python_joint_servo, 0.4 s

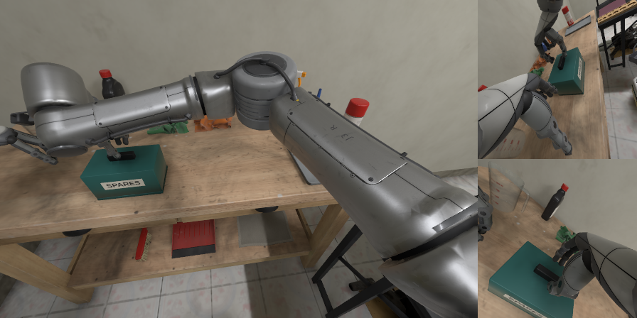R joints 104 5 -79 84 62 -88 99, 599 266 305, 3 -1 -100, 100 3 3, 43, tips 14 21 134, 26 80 135, 7 80 135, -11 44 71. L joints 24 93 -10 107 117 -69 -33, 539 475 302, 0 0 -100, -58 82 -1, 104, tips 9 10 133, 25 -112 135, 6 -113 135, -11 -113 131. Torso joints 658. Base. Head -8 42. Camera 138 -7 642, 73 -10 -67, -14 -99 0
right.servo_j([1.809, 0.088, -1.374, 1.460, 1.075, -1.543, 1.733])
right.gripper.move(0.043)
right.move_thumb(0.014, 0.021, 0.134)
right.move_index(0.026, 0.080, 0.135)
right.move_middle(0.007, 0.080, 0.135)
right.move_ring(-0.011, 0.044, 0.071)
left.servo_j([0.418, 1.623, -0.169, 1.861, 2.045, -1.209, -0.576])
left.gripper.move(0.104)
left.move_thumb(0.009, 0.010, 0.133)
left.move_index(0.025, -0.112, 0.135)
left.move_middle(0.006, -0.113, 0.135)
left.move_ring(-0.011, -0.113, 0.131)
torso.move(0.658)
base.move(0.000, 0.000, 0.000)
head.move(-0.138, 0.734)

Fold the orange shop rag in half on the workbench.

right.servo_j([1.784, 0.295, -1.332, 1.659, 1.098, -1.528, 1.643])
right.gripper.move(0.044)
left.servo_j([0.421, 1.622, -0.170, 1.860, 2.045, -1.212, -0.574])
torso.move(0.657)
